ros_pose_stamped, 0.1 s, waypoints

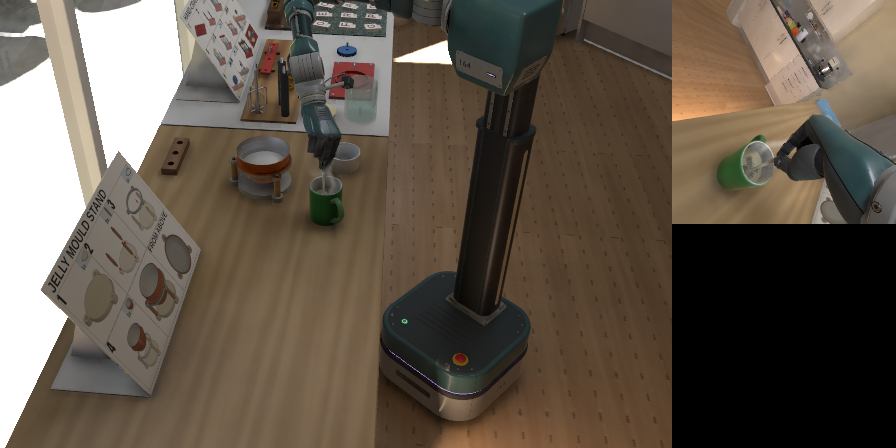R 475 -127 151, 24 9 -97, 30 94 16, 0, tips 16 42 124, 16 53 126, 6 45 62, -10 43 56, -22 42 51. Base. Camera 1513 923 1168, -56 -54 -63, -70 71 2
pose: {position: {x: 0.4748, y: -0.1266, z: 0.1511}, orientation: {x: 0.158, y: 0.979, z: 0.064, w: 0.114}}
gripper: {position: 0.0000}
thumb: {thumb_x: 0.0160, thumb_y: 0.0420, thumb_z: 0.1243}
index: {index_x: 0.0163, index_y: 0.0532, index_z: 0.1260}
middle: {middle_x: 0.0063, middle_y: 0.0447, middle_z: 0.0624}
ring: {ring_x: -0.0099, ring_y: 0.0431, ring_z: 0.0558}
little: {little_x: -0.0219, little_y: 0.0420, little_z: 0.0512}
base: {forward: 0.0000, left: 0.0000, turn_left: 0.000}

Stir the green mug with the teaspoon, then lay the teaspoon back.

pose: {position: {x: 0.4822, y: -0.1079, z: 0.1511}, orientation: {x: 0.154, y: 0.980, z: 0.064, w: 0.113}}
gripper: {position: 0.0004}
thumb: {thumb_x: 0.0209, thumb_y: 0.0630, thumb_z: 0.1153}
index: {index_x: 0.0213, index_y: 0.0293, index_z: 0.1151}
middle: {middle_x: 0.0063, middle_y: 0.0448, middle_z: 0.0633}
ring: {ring_x: -0.0100, ring_y: 0.0433, ring_z: 0.0556}
little: {little_x: -0.0215, little_y: 0.0420, little_z: 0.0513}
base: {forward: 0.0006, left: 0.0005, turn_left: 0.001}
